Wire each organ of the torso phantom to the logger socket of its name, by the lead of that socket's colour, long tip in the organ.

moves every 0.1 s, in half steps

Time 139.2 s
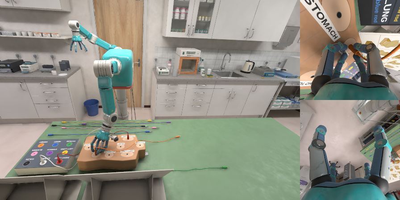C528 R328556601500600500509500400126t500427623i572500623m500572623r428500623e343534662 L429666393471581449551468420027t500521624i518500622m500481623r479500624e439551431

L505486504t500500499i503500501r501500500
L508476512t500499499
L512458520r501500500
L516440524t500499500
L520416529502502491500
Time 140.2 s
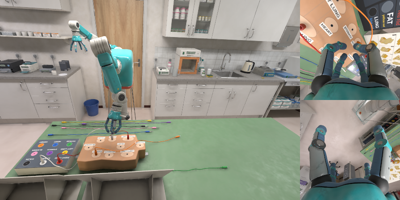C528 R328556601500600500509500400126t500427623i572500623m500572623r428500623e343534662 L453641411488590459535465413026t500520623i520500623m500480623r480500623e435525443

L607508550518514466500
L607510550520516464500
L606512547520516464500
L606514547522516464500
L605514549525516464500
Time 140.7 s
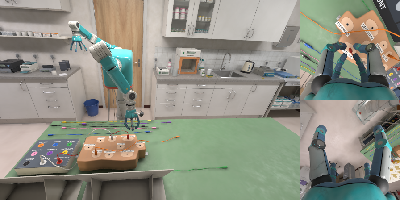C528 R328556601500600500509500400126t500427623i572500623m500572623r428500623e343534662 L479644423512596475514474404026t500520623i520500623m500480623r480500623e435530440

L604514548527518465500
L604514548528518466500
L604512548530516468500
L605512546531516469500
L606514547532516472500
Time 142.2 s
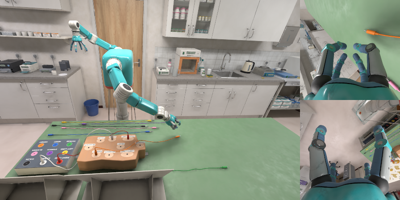C528 R328556601500600500509500400126t500427623i572500623m500572623r428500623e343535662 L560664462569566530485553417026t500520623i520500623m500480623r480500623e462588437

L503520503
L500506500
hold
L500498500
L502500501t500501500m500499500r499500500
L505512497
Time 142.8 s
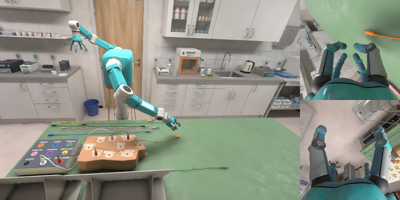C528 R328556601500600500509500400126t500427623i572500623m500572623r428500623e343534662 L561666462570566529485553417027t500520623i520500623m500480623r480500623e463591438

L511528491
L516548484
L518562479e513568537
L515562482e519558539
L512552489e519546537
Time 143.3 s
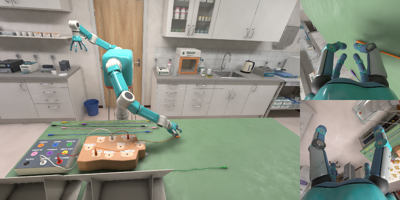C528 R328556601500600500509500400126t500427623i572500623m500572623r428500623e343534662 L564679458569566529484554417028t500521623i520500623m500479623r479500624e465606445

L507538495498500499500e514532527
L504524498e510520519
L501516498e507512511
L500512500t500496500i496500500m500505500r505500500e505508507
L498508499500500500500t500495500i495500500m500506500r506500500e505504504
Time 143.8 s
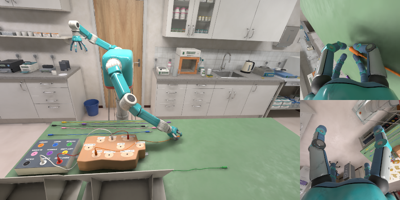C528 R328556601500600500509500400126t500427623i572500623m500572623r428500623e343535662 L565686457570566529484553417026t500519623i520500623m500480624r481500623e468611450

L497508500i495500500e502502504
L497508500t500502501i494500500m500506500r499500500e503500503
L497508500i494500500m500506500
Li494500500m500506500
Li494500499m500507499
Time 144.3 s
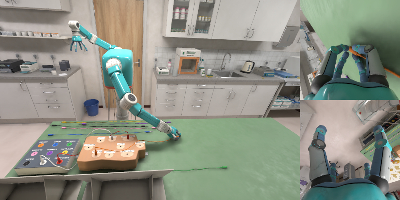C528 R328556601500600500509500400126t500427623i572500623m500572623r428500623e343535662 L565687457570565529485553417014t500516623i512500624m500489624r484500623e468611450

Li494500499m500507499
Li494500500m500506500
Li495500500m500505500
Lt500495498i490500494m500511494r508500497
Lt500481489i472500476m500529475r527500483
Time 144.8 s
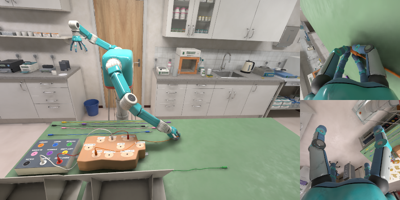C528 R328556601500600500509500400126t500427623i572500623m500572623r428500623e343535662 L565687457570565529485553417010t500516622i507500625m500493625r484500622e468611450

Lt500471478i461500456m500540454r539500465
L497504500t500469474i460500451m500541448r540500459
L496498499m500540449r540500459
L496492499t500472477i461500453m500540450r540500458
L494480498t500472476e498472480
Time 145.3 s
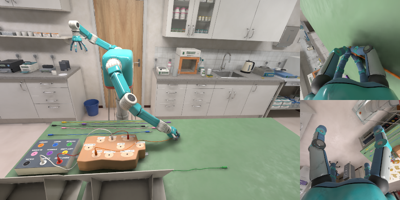C528 R328556601500600500509500400126t500427623i572500623m500572623r428500623e343535662 L564687457570566529485553417002t500511620i504500621m500496622r486500622e468610449

L494468498t500476482i465500463m500537460r537500467
L496462499t500480486i469500471m500533468r532500474
L496468499
L497480497
L500492500
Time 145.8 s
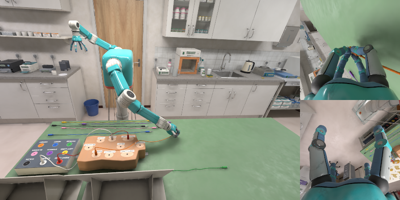C528 R328556601500600500509500400126t500427623i572500623m500572623r428500623e343534662 L563679456570566529485553417003t500512620i504500621m500496623r486500622e466601444

hold
hold
L496480499498496499500
L488458495497492497500
L476428488494484495500
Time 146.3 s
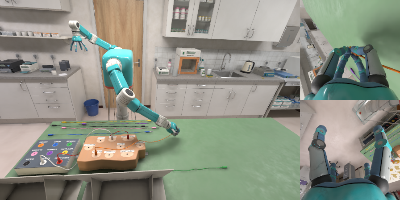C528 R328556601500600500509500400126t500427623i572500623m500572623r428500623e343535662 L561673456569565531489552415003t500512620i504500621m500496623r486500622e465598441

L460408479491478495500
L437402463487476497500t500478485i467500468m500535465r534500472
L416414448483474502500e443390463
L399434437479478506500t500476481i465500462m500537459r537500466e449382473
L390452429480482512500t500473478i462500456m500539453r540500461e453390487
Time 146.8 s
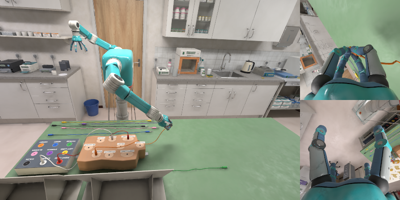C528 R328555601500600500509500400126t500427623i572500623m500572623r428500623e343534662 L539651442561571534507538408002t500511620i504500621m500496623r486500622e451571431

L385468425480484515500i463500457m500539454e456406497
L385476422483488514500m500539453e466414506
L385480422483490514500t500474479i463500458m500539455r539500462
L385478422484492513500t500478484i467500468m500535465r534500471
L384480424485494511500t500480486i469500471m500533468r532500474
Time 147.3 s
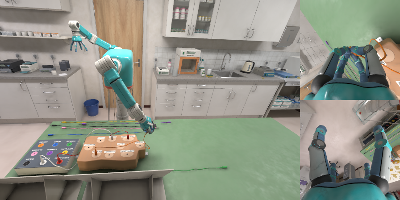C528 R328556601500600500509500400126t500427623i572500623m500572623r428500623e343534662 L507646421548584527513523404002t500511620i504500621m500496623r486500622e442547433

L385480422485494508500
L385480422482496506500
L385480422482498503500
L382480422479498500500
L381480427476498501500
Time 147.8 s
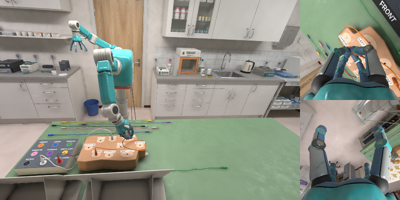C528 R328556601500600500509500400126t500427623i572500623m500572623r428500623e343534662 L474641399544589512515506401003t500511620i504500621m500496623r486500622e439537436

L375480437474500499500
L371484449474502499500
L365486468474504499500
L361488485473506501500
L360492503473508504500e496502499
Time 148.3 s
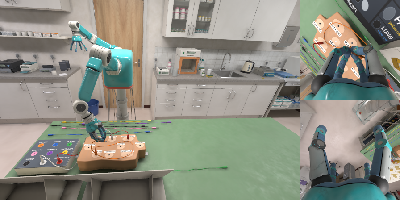C528 R328556601500600500509500400126t500427623i572500623m500572623r428500623e343534662 L437638389545589490511483402003t500511620i504500621m500496623r486500622e435534437

L361494517473510504500
L362496528470514508500
L365498533467514511500
L366498536466512519500
L365496533465512526500
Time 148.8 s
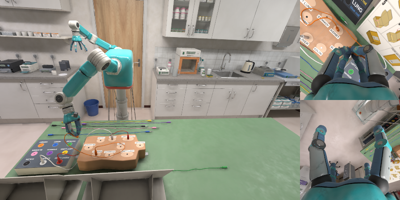C528 R328556601500600500509500400126t500427623i572500623m500572623r428500623e343535662 L399638397532586460503456410003t500511620i504500621m500496623r486500622e433540435

L367496532466508534500
L368496533469504540500
L370496534473498545500
L370498534477494549500
L369498532482488553500t500478484i467500468m500535465r534500471e458590491
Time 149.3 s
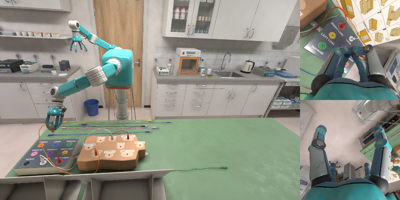C528 R328556601500600500509500400126t500427623i572500623m500572623r428500623e343535662 L362638406500579438526440424003t500511620i504500621m500496623r486500622e428562429

L371500530488484555500
L372512531493480552500t500479485i468500469m500534466r534500472
L380532528500474547500i467500468m500535465e422594521
L415570518503468531500t500476481i465500462m500537459r537500466
L453602510504466514500t500473478i462500457m500539453r540500461
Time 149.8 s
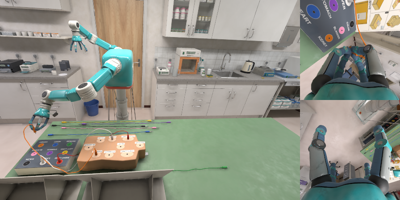C528 R328556601500600500509500400126t500427623i572500623m500572623r428500623e343534662 L333646412486573433561454436002t500511620i504500621m500496623r486500622e409587433

L483604504506470502500t500472476i462500453m500540450r541500458
L499582502505476497500
L503554500504484495500
L503532500504492495500t500476482i465500463m500537460r537500467
L503514500501496498500t500480486i469500471m500533468r532500474
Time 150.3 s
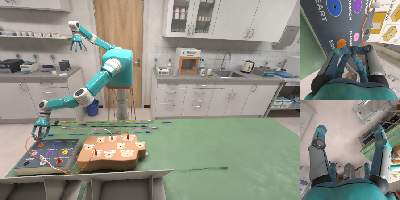C528 R327556601500600500509500400126t500427623i572500623m500572623r428500623e343534662 L331667413501576435572454448002t500511620i504500621m500496623r486500622e399601442

hold
hold
hold
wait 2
L503506505503500500500
L504516511
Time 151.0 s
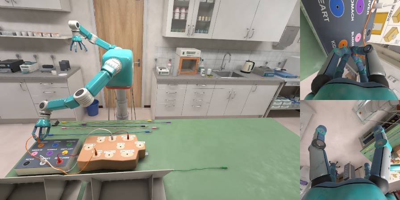C528 R328556601500600500509500400126t500427623i572500623m500572623r428500623e343534662 L331668414501576436572455448003t500511620i504500621m500496623r486500622e399602442

L504516508503500500500
L502510501
L500504497
L497502497
L497502497
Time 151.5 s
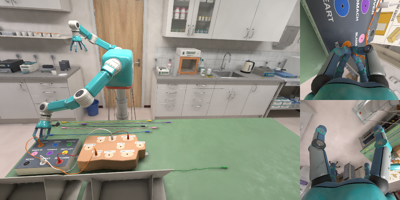C528 R328556601500600500509500400126t500427623i572500623m500572623r428500623e343535662 L330671414501577436572455447003t500511620i504500621m500496623r486500622e398604444

L498502496
L500502497
L500502500
L500504500t500477483i466500465m500536462r536500469
L502506501t500474479i463500459m500538456r538500463
